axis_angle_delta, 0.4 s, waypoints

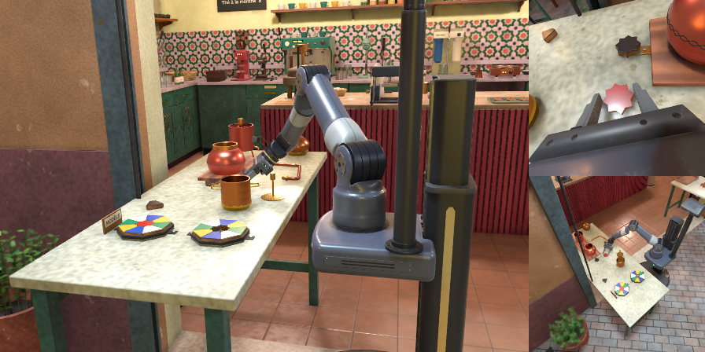R 522 -410 827, 73 23 -64, 30 -95 -1, 58. Base. Camera -37 1314 1337, 26 -93 -26, -97 -26 -3

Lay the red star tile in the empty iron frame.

position: 0.0 0.0 1.2; rotation: 0.71 -0.03 -0.70 0.5; gripper: 5.4
base: 0.0 0.0 0.0
